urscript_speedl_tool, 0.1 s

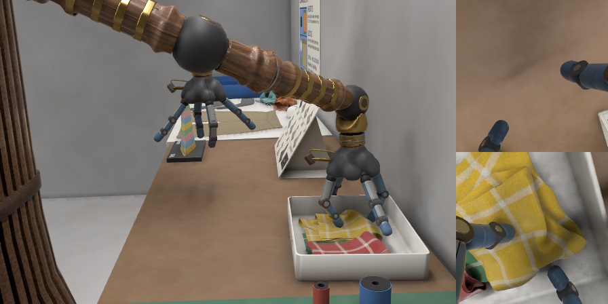R 287 492 1182, 4 100 -7, 97 -2 26, 65, tips 0 -41 178, 142 0 161, 0 43 178, -143 0 160. L -80 348 1501, 0 100 1, -31 -1 95, 99, tips 0 59 179, 143 0 161, 0 -60 179, -146 0 158. Base. Camera 522, -1 26 97, 100 4 0

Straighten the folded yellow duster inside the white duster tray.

speedl(in_tool([0.005, -0.004, 0.002, 0.00, 0.00, 0.00]), a=5) # right
rq_move(169) # right
set_thumb([0.000, 0.000, 0.000]) # right
set_index([0.011, 0.000, -0.008]) # right
set_middle([0.000, 0.000, 0.000]) # right
set_ring([0.000, 0.000, 0.000]) # right
speedl(in_tool([0.000, 0.000, 0.000, 0.00, 0.00, 0.00]), a=5) # left
rq_move(125) # left
set_thumb([0.000, 0.000, 0.000]) # left
set_index([0.000, 0.000, 0.000]) # left
set_middle([0.000, 0.000, 0.000]) # left
set_ring([0.000, 0.000, 0.000]) # left
set_base([0.000, 0.000, 0.00])
